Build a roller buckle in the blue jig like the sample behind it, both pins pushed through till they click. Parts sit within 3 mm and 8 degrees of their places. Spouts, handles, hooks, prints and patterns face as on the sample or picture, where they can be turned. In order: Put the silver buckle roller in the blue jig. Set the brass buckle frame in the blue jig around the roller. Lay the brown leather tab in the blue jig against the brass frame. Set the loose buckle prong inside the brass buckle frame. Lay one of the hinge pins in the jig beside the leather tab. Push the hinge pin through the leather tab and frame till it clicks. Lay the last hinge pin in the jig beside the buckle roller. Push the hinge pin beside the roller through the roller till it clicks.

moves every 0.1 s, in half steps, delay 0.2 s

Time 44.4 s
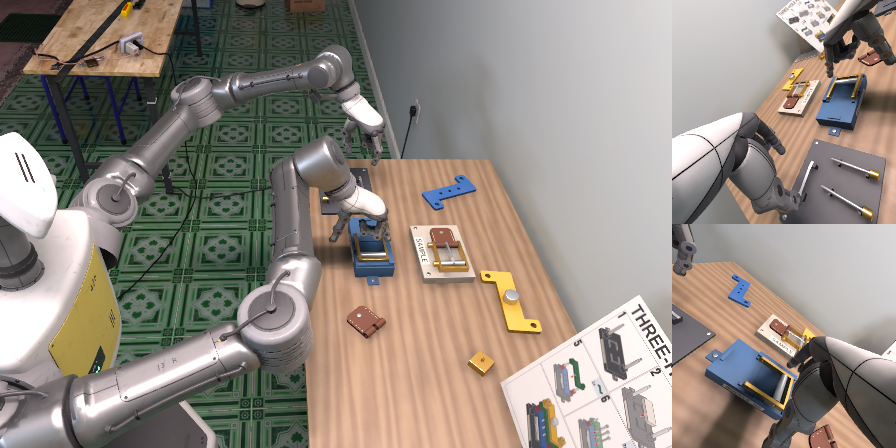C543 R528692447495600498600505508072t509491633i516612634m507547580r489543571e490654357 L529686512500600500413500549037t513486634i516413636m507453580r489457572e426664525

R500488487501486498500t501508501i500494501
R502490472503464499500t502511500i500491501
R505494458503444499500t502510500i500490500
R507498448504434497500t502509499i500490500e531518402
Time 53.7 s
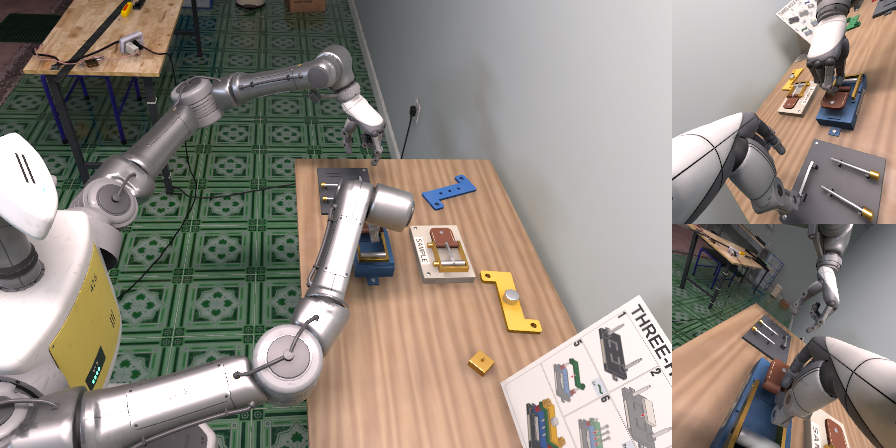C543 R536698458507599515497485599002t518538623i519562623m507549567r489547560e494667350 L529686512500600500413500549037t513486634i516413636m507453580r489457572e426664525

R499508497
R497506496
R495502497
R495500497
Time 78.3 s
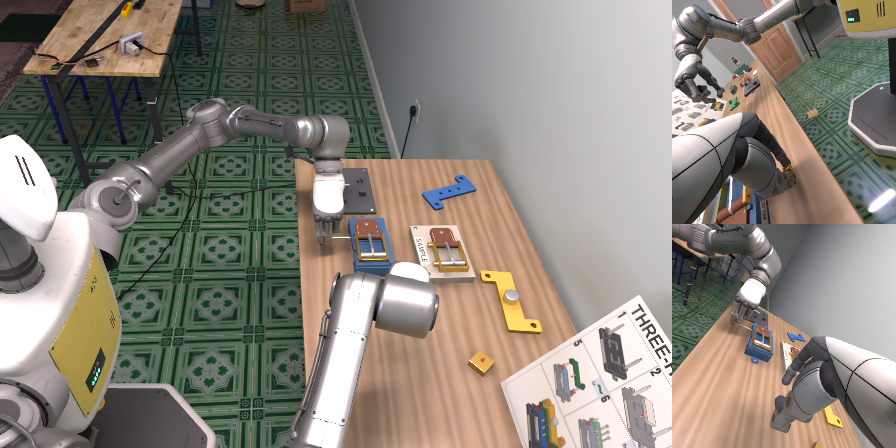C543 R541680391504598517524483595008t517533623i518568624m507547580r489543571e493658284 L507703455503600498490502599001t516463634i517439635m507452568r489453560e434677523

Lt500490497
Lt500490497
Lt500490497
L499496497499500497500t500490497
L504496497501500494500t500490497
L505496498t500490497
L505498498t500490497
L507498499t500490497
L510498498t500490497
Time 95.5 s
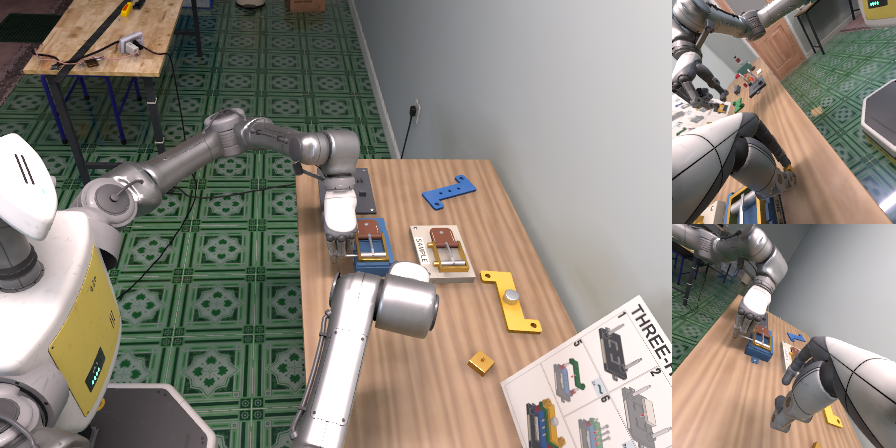C543 R541680391504598517524483595008t517533623i518568624m507547580r489543571e493658284 L514703441506600498489502599001t516463634i517439636m507451568r489454560e445679517

L516496499
L512496499
hold
hold
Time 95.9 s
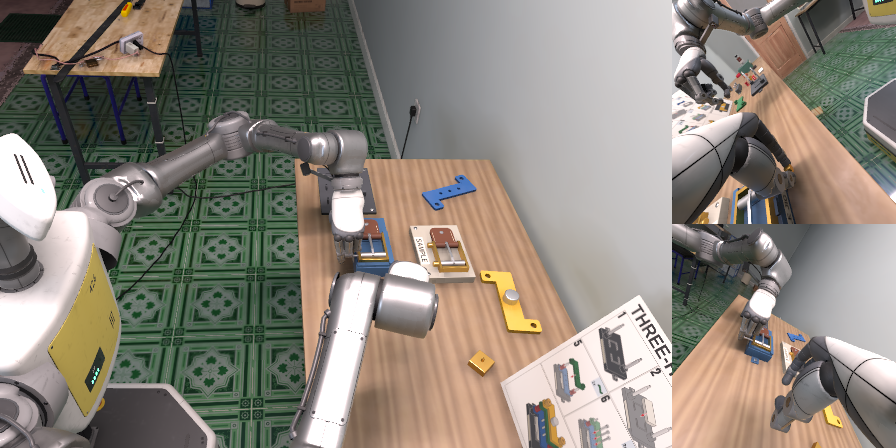C543 R541680391505598517524483595008t517533623i518568624m507547580r489543571e493658284 L518702441506600498489502599001t516463634i517439636m507451568r489454560e448680515

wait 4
Lt501495499i501505499
Lt500499500i500501500
Lt500501500i500499500
hold
L500498500t500501500i500499500
Li500499500
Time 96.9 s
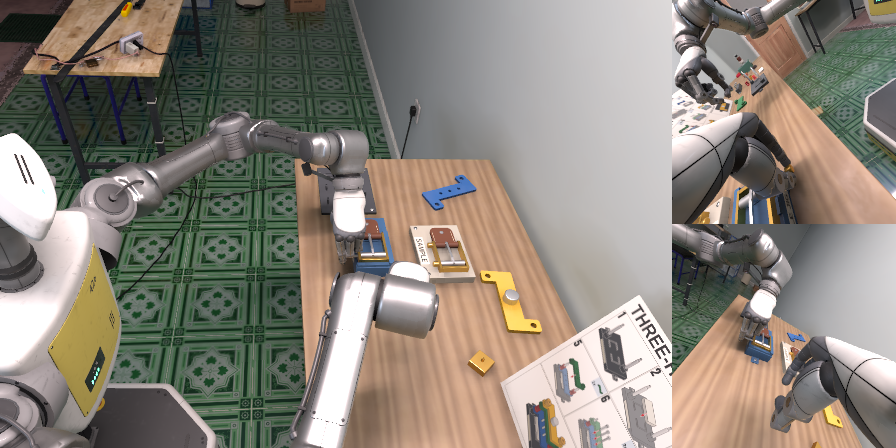C543 R541680391504598517524483595008t517533623i518568624m507547580r489543571e493658284 L519703441506600498489502599003t516464634i517438636m507451568r489454560e449680515

Lt499503499i499497499
Lt500502499i499497499
Lt500501500m500500501r500500501
Li500498500m500502504r500502505
L495498497t500499500m500503506r500501506
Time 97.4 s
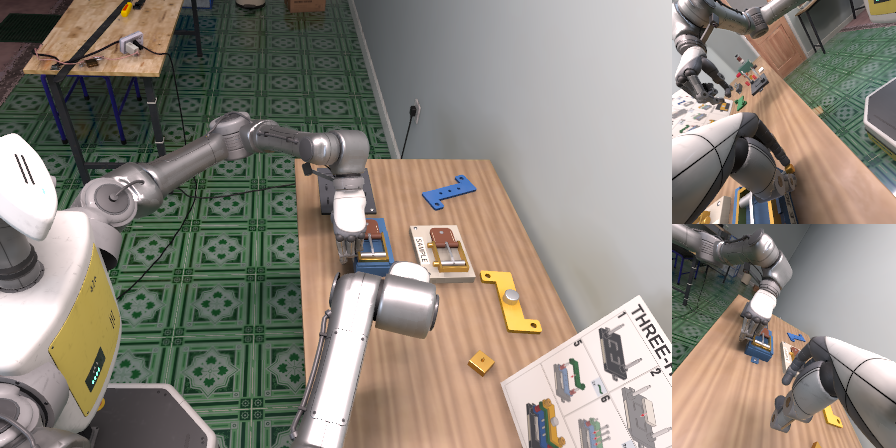C543 R541680391504598517524483595008t517533623i518568624m507547580r489543571e493658284 L519703442506600498489502599007t516467634i517435635m507451568r489454560e449680515

L487498498t500499500m500500505r500501506
L481498498m500500504r500501506
L479498497
L484498497m500500502
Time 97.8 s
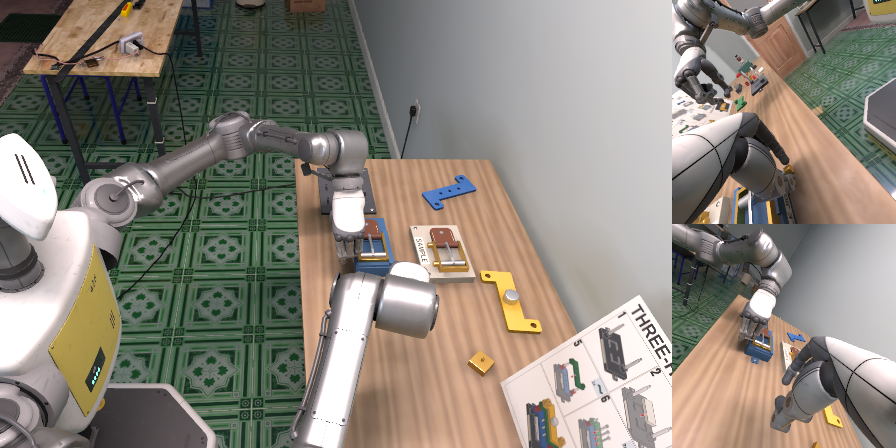C543 R541680391504598517524483595008t517533623i518568624m507547580r489543571e493658284 L519703441506600498489502599006t516466634i517433635m507454573r489455566e448680515

Lm500500502r500500501
Lm500500502
Lm499500502
Lm499500502
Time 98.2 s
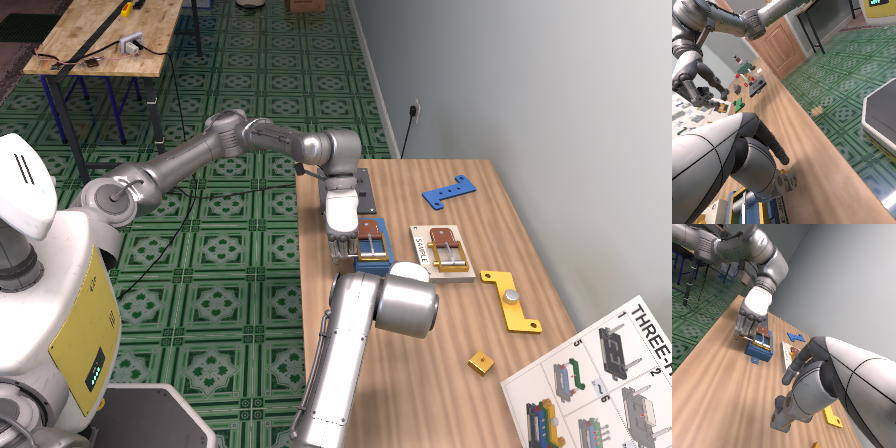C543 R541680391504598517524483595008t517533623i518568624m507547580r489543571e493658284 L515703441506600498489502599006t516466634i517433635m507453577r489456571e446679517

Lt500498500i500503500m500500503
Lt500497500i500504500
Lt500497500i500504500
Lt500497500i500505500
Lt500497500i500505500
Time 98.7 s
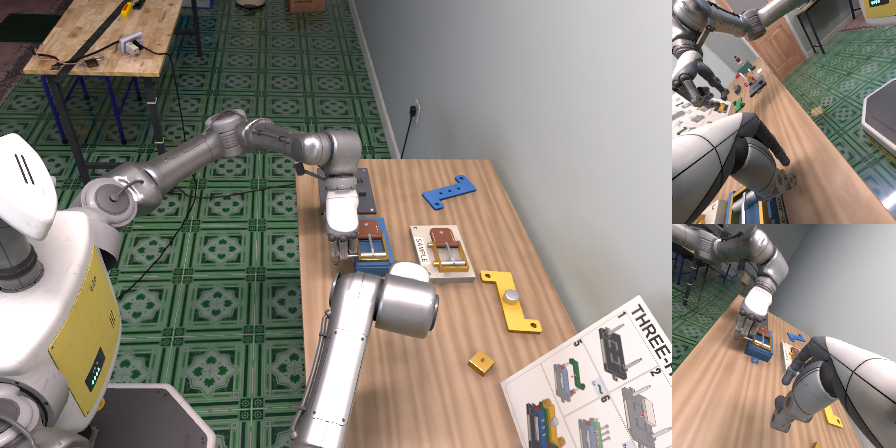C543 R541680391504598517524483595008t517533623i518568624m507547580r489543571e493658284 L515703441506600498489502599003t516464634i517436635m507453580r489456571e446679517

Lt501497500i501505500
Lt501497501i501505500
Lt500497501
Lt500496500
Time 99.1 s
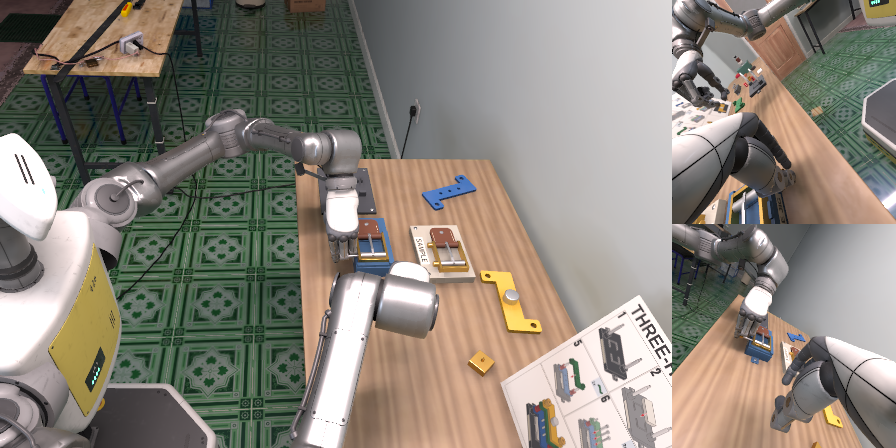C543 R541680391504598517524483595008t517533623i518568624m507547580r489543571e493658284 L515703441506600498489502599000t517460634i518442636m507453581r489456571e446679517

Li500502499
L501498498t501490496i501511496m500500498r500500499
L507498499t502479491i504522490m500500497r500500497
L513498500t501486495i502515495m500500496r500500497
L518498500t502478491i504523490m500500496r500500497
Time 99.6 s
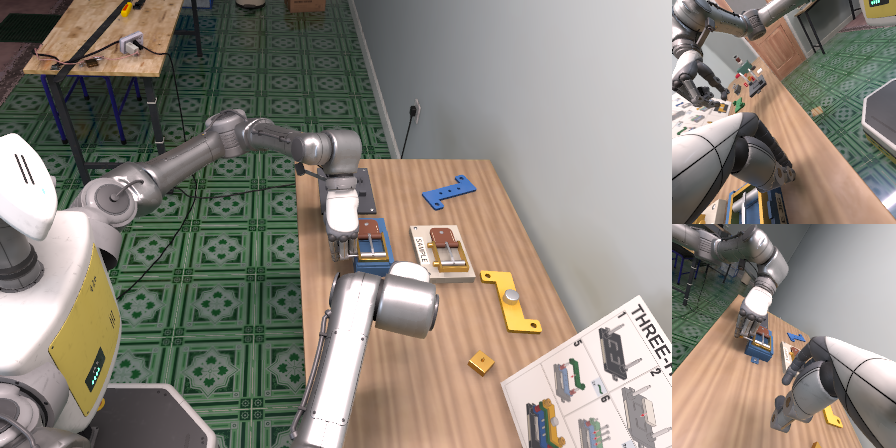C543 R541680391504598517524483595008t517533623i518568624m507547580r489543571e493658284 L515703441506600498489502599000t517457634i518445635m507453580r489456571e446679517

L521496501t504467483i507533481m500500497r500500497
L526496501t504466483i507533481m500500497r500500497
L529498500t503473489i505525488m500500497r500500497
L526498501t504466483i506531482m500500497r500499497
